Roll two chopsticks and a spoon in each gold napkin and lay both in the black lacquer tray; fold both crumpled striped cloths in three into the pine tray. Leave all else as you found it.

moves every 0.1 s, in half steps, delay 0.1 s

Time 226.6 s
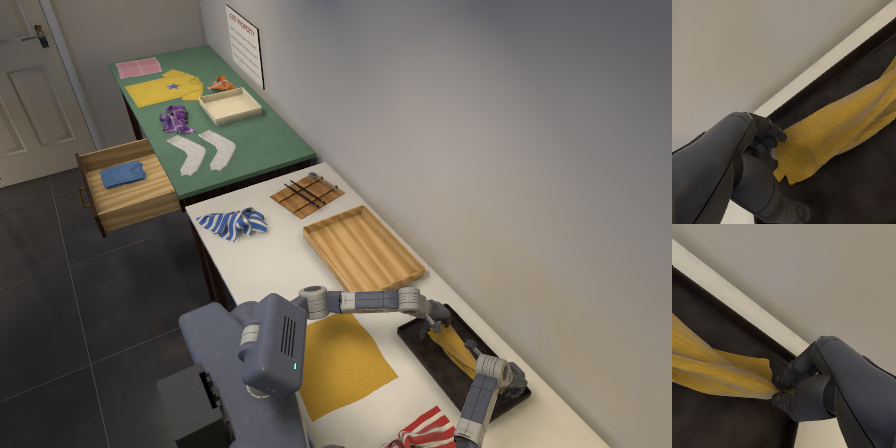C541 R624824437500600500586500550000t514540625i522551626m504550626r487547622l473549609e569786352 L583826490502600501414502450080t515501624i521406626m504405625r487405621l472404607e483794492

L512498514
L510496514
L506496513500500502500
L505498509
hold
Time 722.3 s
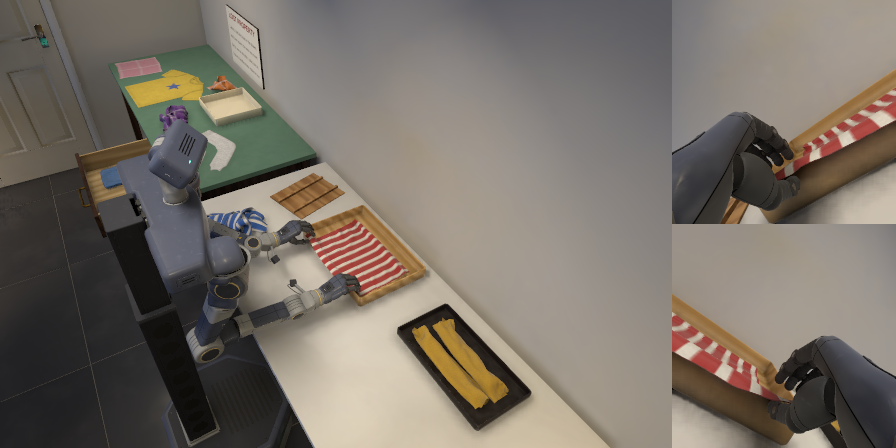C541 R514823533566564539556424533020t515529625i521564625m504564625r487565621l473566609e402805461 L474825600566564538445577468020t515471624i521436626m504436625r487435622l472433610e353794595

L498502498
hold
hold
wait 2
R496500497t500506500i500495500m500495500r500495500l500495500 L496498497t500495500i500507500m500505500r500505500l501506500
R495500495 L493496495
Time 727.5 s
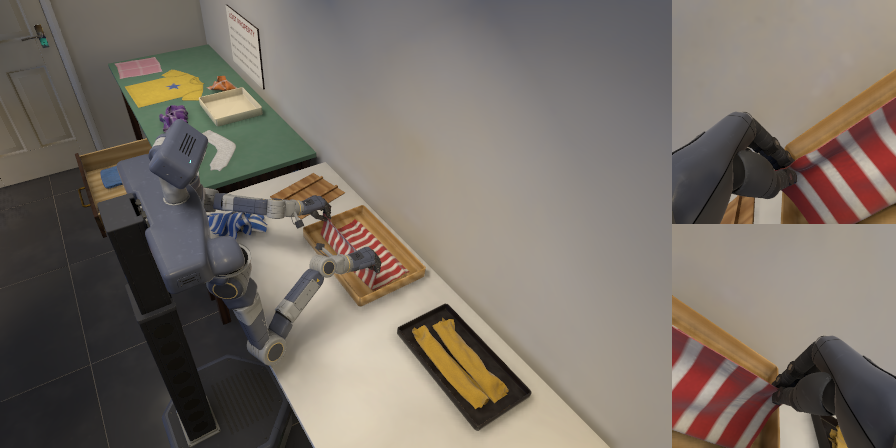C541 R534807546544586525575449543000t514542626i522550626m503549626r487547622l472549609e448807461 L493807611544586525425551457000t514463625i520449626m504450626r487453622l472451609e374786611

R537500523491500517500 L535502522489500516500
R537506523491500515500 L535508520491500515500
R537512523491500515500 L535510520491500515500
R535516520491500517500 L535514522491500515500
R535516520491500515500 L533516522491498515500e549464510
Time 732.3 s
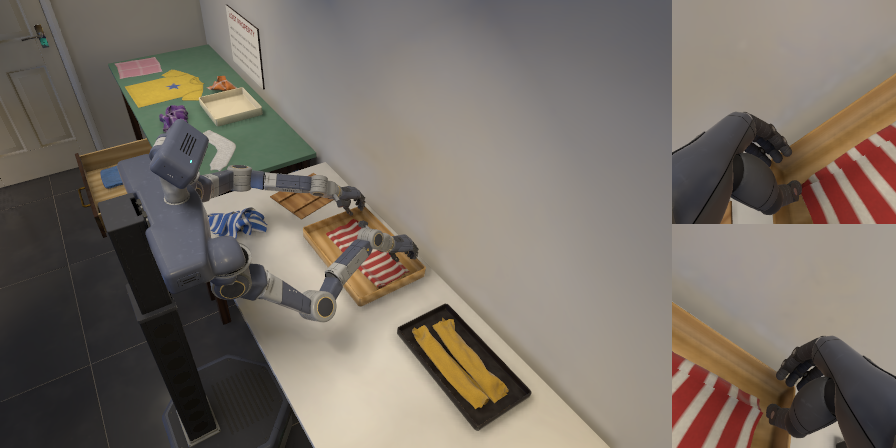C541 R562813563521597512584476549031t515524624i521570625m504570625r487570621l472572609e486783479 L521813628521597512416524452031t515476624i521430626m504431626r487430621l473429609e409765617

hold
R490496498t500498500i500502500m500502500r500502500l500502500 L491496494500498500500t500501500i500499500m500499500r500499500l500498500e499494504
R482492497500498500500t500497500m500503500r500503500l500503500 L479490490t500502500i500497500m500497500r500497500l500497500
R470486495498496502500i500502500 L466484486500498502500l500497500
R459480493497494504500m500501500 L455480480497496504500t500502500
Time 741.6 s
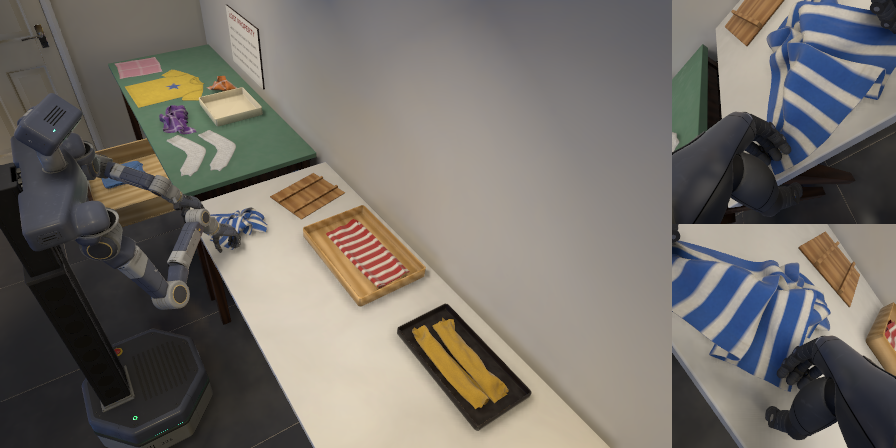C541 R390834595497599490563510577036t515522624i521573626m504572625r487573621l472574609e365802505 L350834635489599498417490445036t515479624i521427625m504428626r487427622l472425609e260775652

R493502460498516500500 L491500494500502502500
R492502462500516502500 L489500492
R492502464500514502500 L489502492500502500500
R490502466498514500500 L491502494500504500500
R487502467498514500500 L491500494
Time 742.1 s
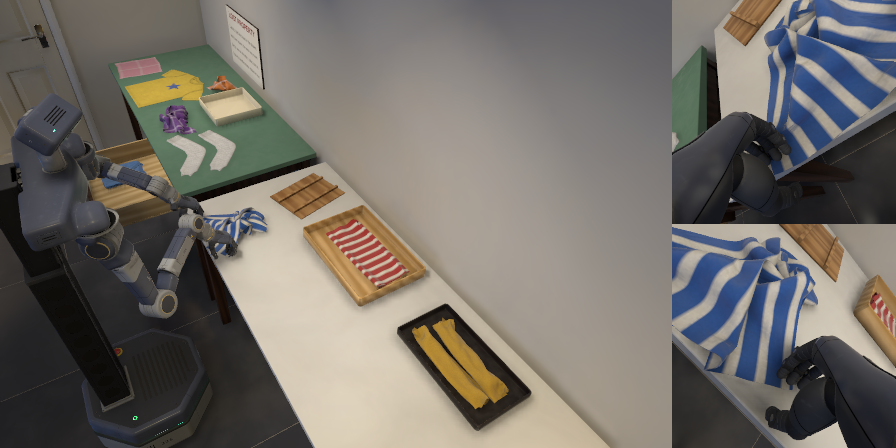C541 R388834586495599491573510568036t515522624i521572625m504572625r487573621l472574609e355806500 L347834634489599498416490446036t515479624i521428625m504428626r487427622l472425609e258775652

R487502469498514500500 L491500494
R485502467498514502500 L491502494500502502500
R485502467500514502500 L493502495
R483502467500514500500 L493502495500502500500
R483504469498514500500 L491502494500502500500
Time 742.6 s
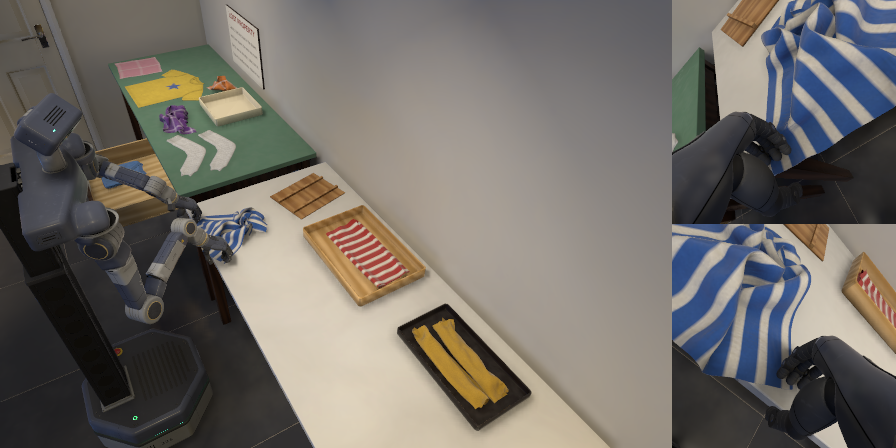C541 R384834578494599491581510558036t515522624i521572625m504572625r487573621l472574609e343809497 L345834633489599499415490448036t515479624i521428625m504428626r487427622l472425609e256774652

R485502471498512500500
R488502474498510502500 L494502497500502502500
R490502478498510502500 L494502497
R493504483
R494504489500504500500 Li501499500
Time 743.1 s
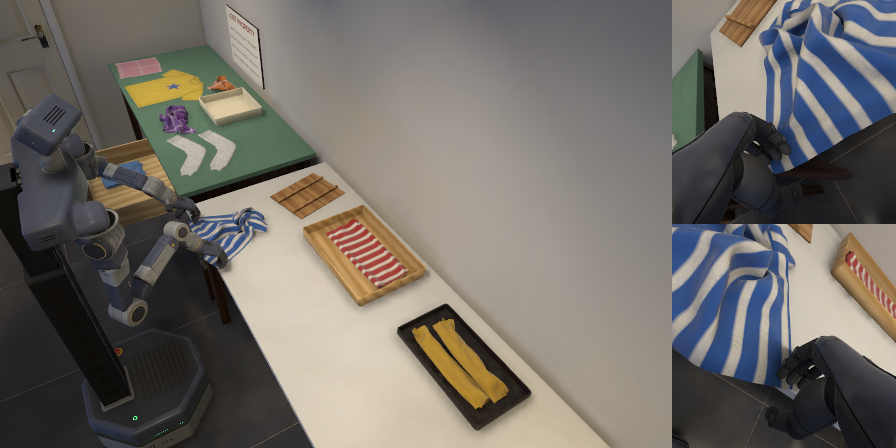C541 R381834571493599491587510549036t515522624i521572625m504572625r487573621l472574609e331810497 L344834633489599499414490450036t515479624i521428625m504428626r487427622l472425609e254773652

hold
L498502498
R499502496
Li500499501
hold
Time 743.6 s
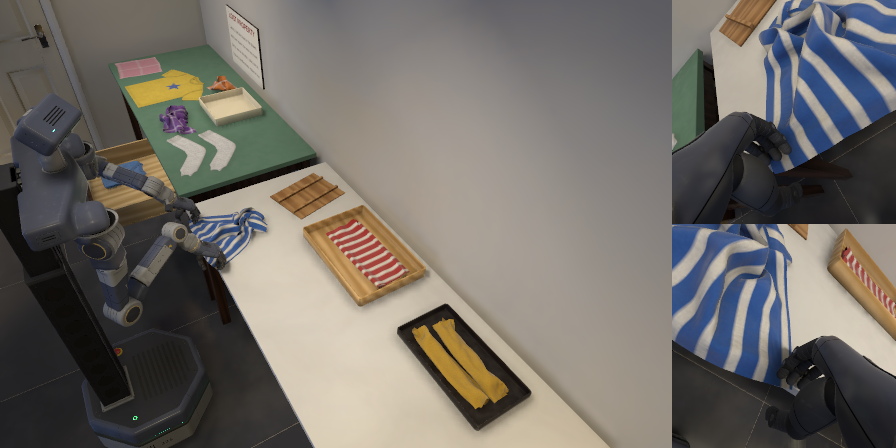C541 R380834570494599492588510547036t515522624i521572625m504572625r487573621l472574609e327810497 L344834633489599499414490450036t515479624i522428625m504428626r487427622l472425609e254773652

hold
L498502498i500499500
hold
Ri500501499
hold
Li499499501e489524480
Le479550454
Ri500501501 Le480560440
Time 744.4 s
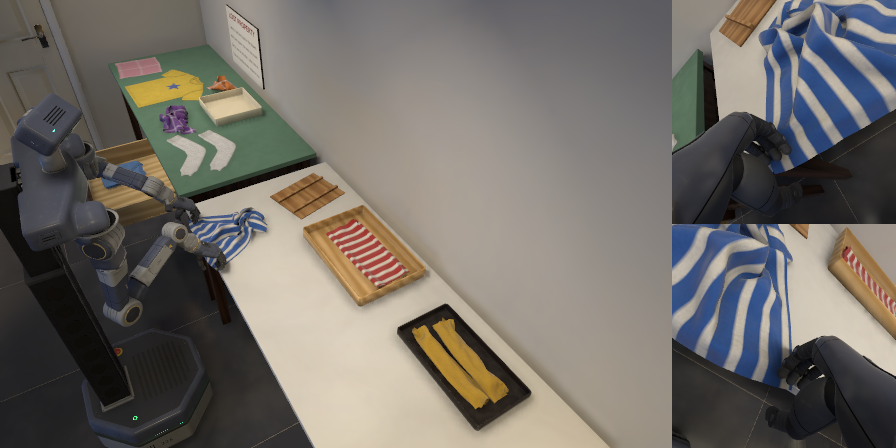C541 R380834570493599491588510547036t515522624i521572624m504572625r487573621l472574609e327810497 L344834633489599498414490450036t515479624i521428625m504428626r487427622l472425609e253775650

Li500499500e485560435
Le489560431
Le494556428
Le498552427
Li501499500e503548425
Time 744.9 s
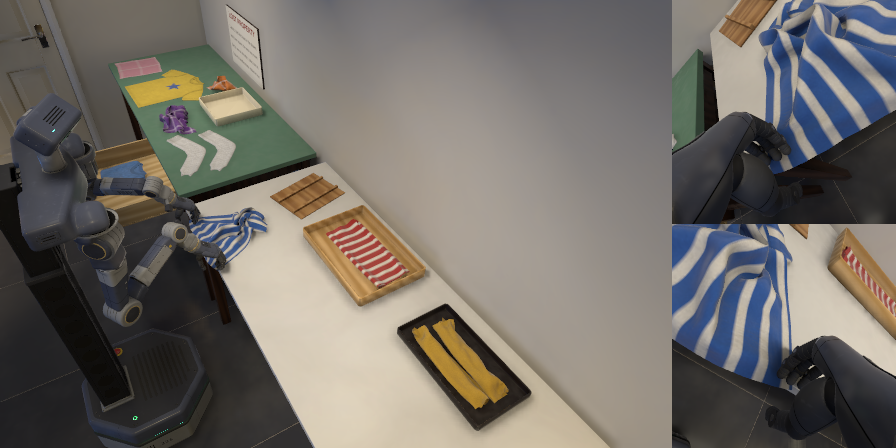C541 R380834570493599492588510547036t515522624i521572625m504572625r487573621l472574609e327809497 L344834632489599498414490450036t515479624i520428626m504428626r487427622l472425609e250791632

Le505534444
hold
Ri499501501
hold
hold
R500500498502500498500 L498500500503500496500
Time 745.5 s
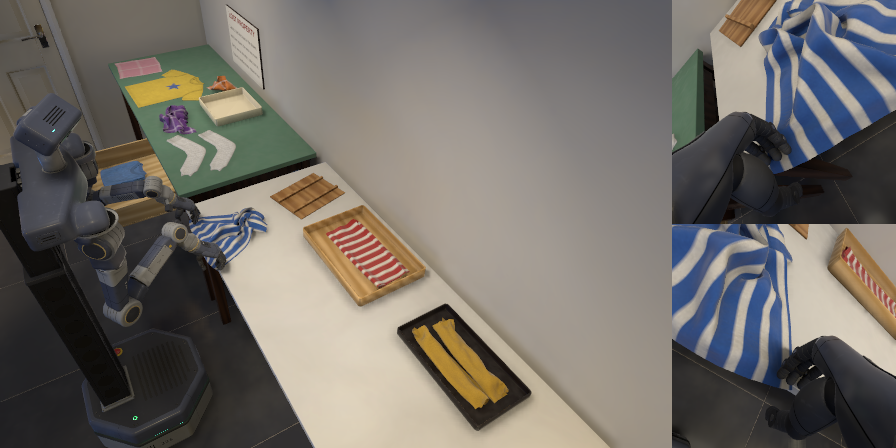C541 R380834570493599492588510547036t515522624i520572626m504572625r487573621l472574609e327809497 L344834632489599498414490450036t515479624i521428625m504428626r487427622l472425609e250797621

R500498498505500495500i500501500 L498496500503500492500e480484513
R500494498508498489500i501502500 L496492501504500489500i500499500e471476517
R500490498510498488500i501501500 L496490501505500485500e467474515
R500490498510498488500i501500500e442490506 L496492501504500487500i500501500e469476513
R500492498508500491500e457490505 L496492499504500489500e478480512
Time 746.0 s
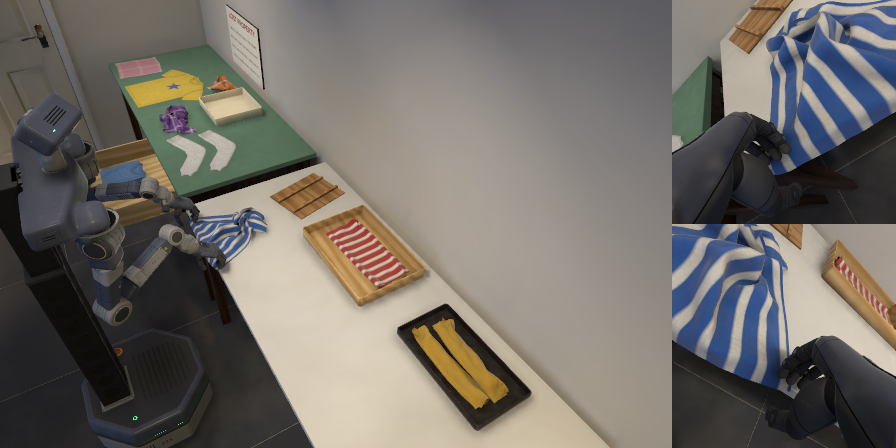C541 R381833570499600497587502548037t515522624i521573626m504572625r487573621l472574609e317808497 L344833633497600501414498449036t515479624i521427625m504428626r487427622l472425609e244793624

R503496496503500494500e477494502
hold
R500500498
hold
hold
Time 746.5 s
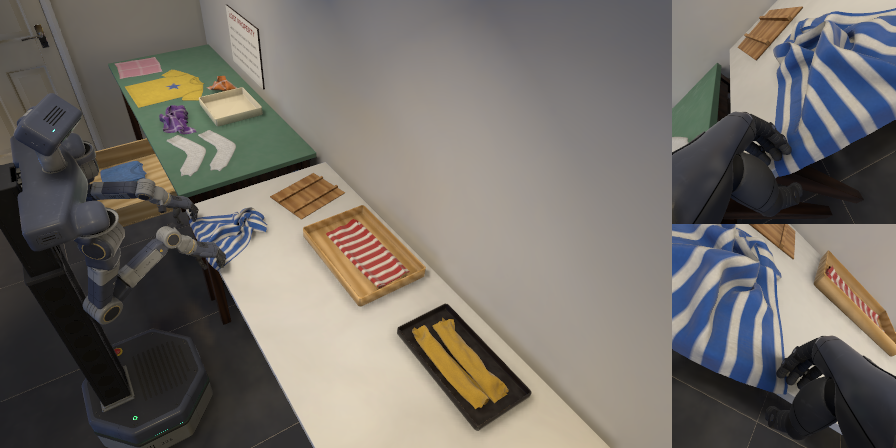C541 R381832570504600500587496549036t515522624i521573626m504572625r487573621l472574609e311807498 L344832633502600503414503449036t515479624i521428625m504428626r487427622l472425609e241790626

R500498500 L500498498 B499500500
R504498501 L504498499 B498500500
R508500501 L508500501 B496501500
R510500502 L510500504 B494501500
R511500504 L511498504 B492501500
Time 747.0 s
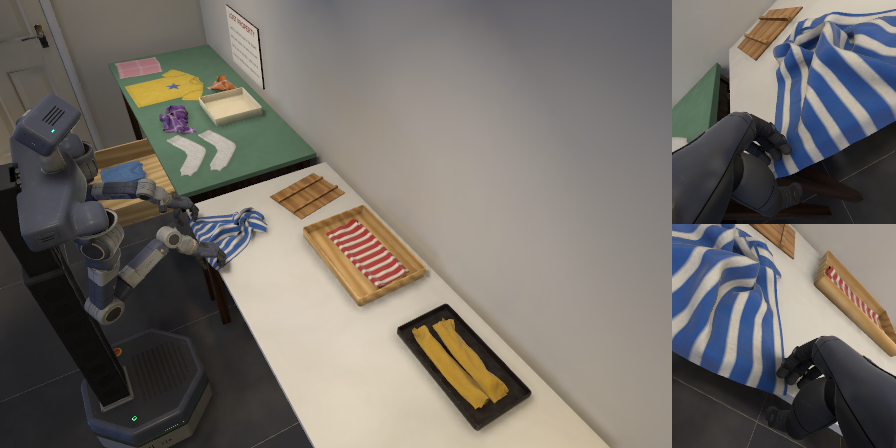C541 R382832570504600500587496549036t515522624i521573626m504572625r487573621l472574609e312807498 L344832633502600503414503449036t515479624i521428625m504428626r487427622l472425609e242791625

R515498505 L515498505 B491501500
R517500505 L519498505 B490502500
R521500508 L521500508 B488502500
R523500508 L523500508 B487502500
R525498508 L525498508 B486502500
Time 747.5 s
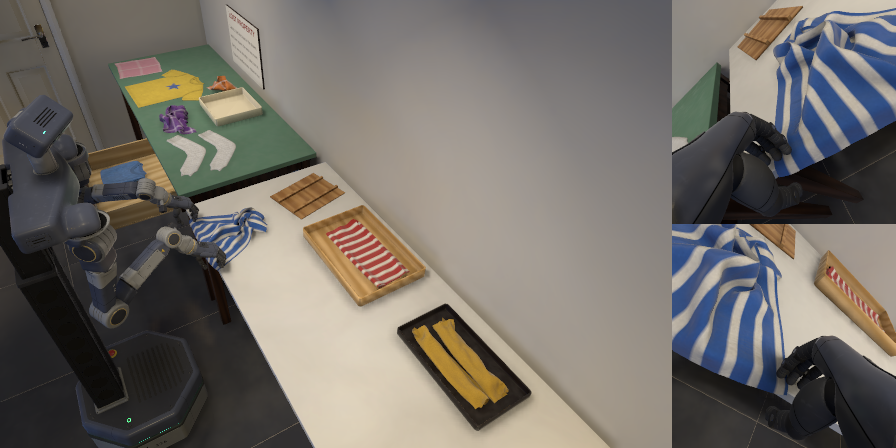C541 R381832570504600500587497549036t515522624i521573626m504572625r487573621l472574609e317809495 L344832634502600503414503449036t515479624i521428625m504428626r487427622l472425609e242794624

R527498509 L527498509 B486502500
R527498511 L527498509 B485502499
R529498511 L529498509 B484503499
R529500509 L529500511 B484503500
R529498509 L529498511 B484503500
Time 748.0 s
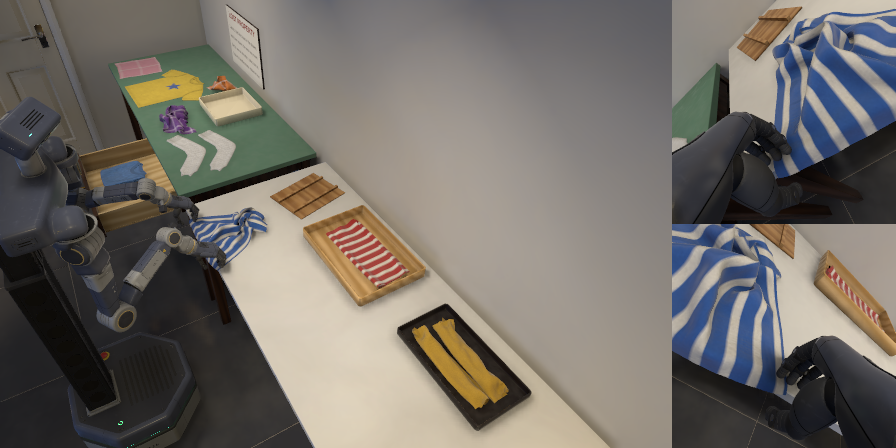C541 R382832570504600500587497549036t515522624i521573626m504572625r487573621l472574609e324809491 L344832633502600503414503450036t515479624i521428625m504428626r487427622l472425609e243797622

R529498511 L529498511 B484502500
R531500511 L529500509 B484502500
R529500511 L527498509 B485502500
R527498509 L527498509 B485503500
R525498508 L525498510 B486502500
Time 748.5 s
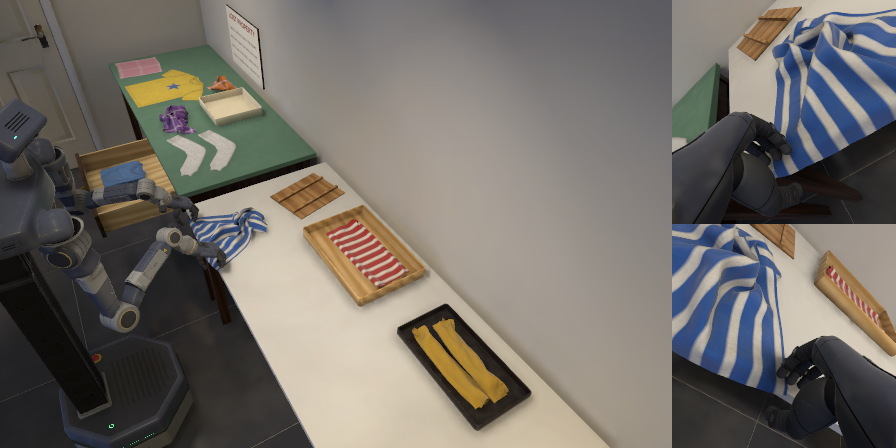C541 R382832570504600500587497549036t515522624i521573626m504572625r487573621l472574609e328808489 L344832633502600503414503450036t515479624i521428625m504428626r487427622l472425609e243798621

R521498508 L523498510 B487502500
R521498508 L521498508 B488502500
R519500507e528490501 L519500505 B489502499
R517500505 L515498505 B490501499
R514498502 L513498504 B492501500
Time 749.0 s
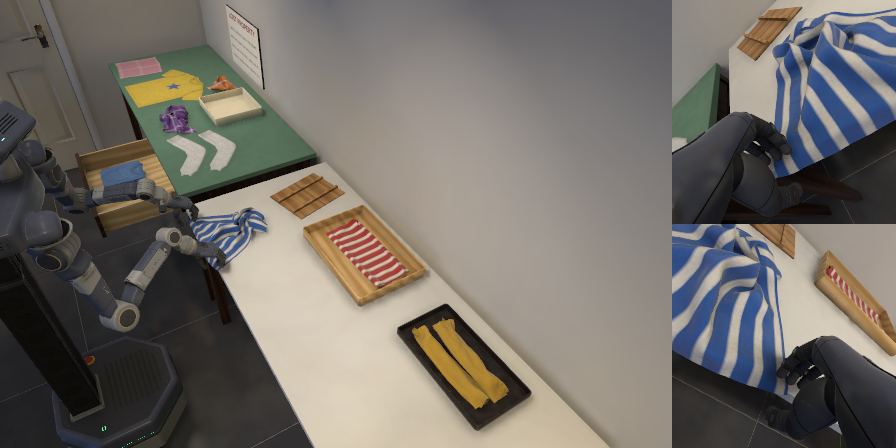C541 R381832570504600500587497549036t515522624i521573626m504572625r487573621l472574609e329805487 L344832633502600503414503450036t515479624i521428625m504428626r487427622l472425609e243797622

R510498504 L511498504 B494501501
R508498503 L508500503 B495501500
R506500501 L504500503
hold
L500498498
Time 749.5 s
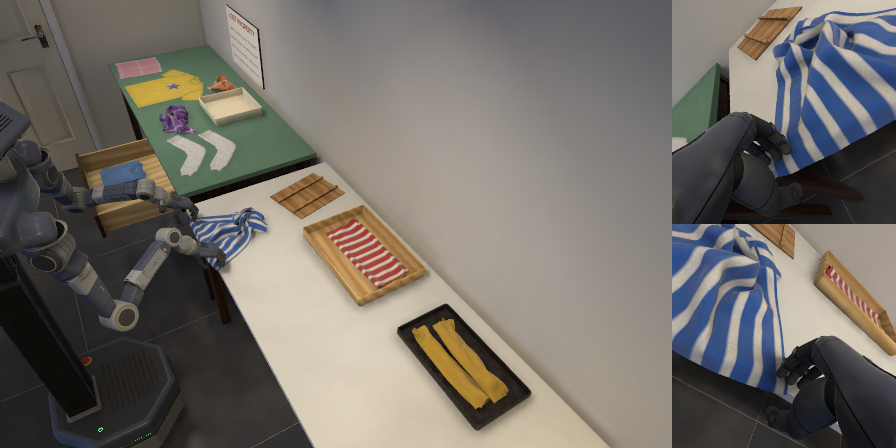C541 R381832570504600500587496549036t515522624i521573626m504572625r487573621l472574609e329804487 L344832633502600503414503450036t515479624i521428625m504428626r487427622l472425609e242796623

hold
hold
hold
R498500498503500496500 L496500497503500496500
R498502498505500493500 L496502497505500493500
